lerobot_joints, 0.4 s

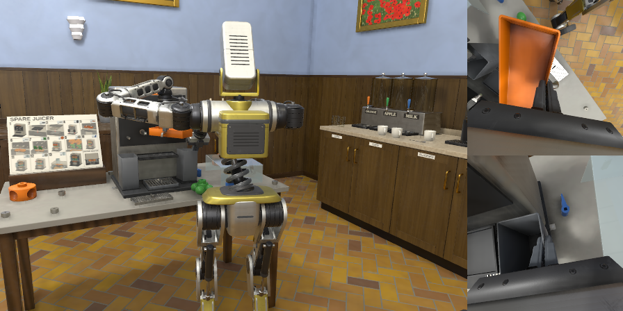R joints 92 -11 -109 62 74 -54 66, 549 150 166, 47 21 -85, 31 -95 -6, 3. L joints 111 75 -86 127 110 -107 -69, 310 290 330, -1 0 -100, -82 57 1, 2. Torso joints 403. Base. Camera -1352 245 565, 96 -16 -21, -16 -99 2
{"right_j1.pos": 92.3, "right_j2.pos": -10.6, "right_j3.pos": -109.4, "right_j4.pos": 61.9, "right_j5.pos": 74.1, "right_j6.pos": -54.3, "right_j7.pos": 65.5, "right_grip.pos": 2, "left_j1.pos": 111.2, "left_j2.pos": 75.0, "left_j3.pos": -85.6, "left_j4.pos": 127.1, "left_j5.pos": 110.4, "left_j6.pos": -106.5, "left_j7.pos": -69.4, "left_grip.pos": 2, "t1.pos": 402.5, "forward.pos": 0.0, "left.pos": 0.0, "turn_left.pos": 0.0}

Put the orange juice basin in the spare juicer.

{"right_j1.pos": 92.2, "right_j2.pos": -13.6, "right_j3.pos": -109.8, "right_j4.pos": 58.6, "right_j5.pos": 74.1, "right_j6.pos": -56.4, "right_j7.pos": 64.1, "right_grip.pos": 0, "left_j1.pos": 111.3, "left_j2.pos": 75.0, "left_j3.pos": -85.6, "left_j4.pos": 127.1, "left_j5.pos": 110.4, "left_j6.pos": -106.5, "left_j7.pos": -69.4, "left_grip.pos": 0, "t1.pos": 402.6, "forward.pos": 0.0, "left.pos": -0.1, "turn_left.pos": 0.0}
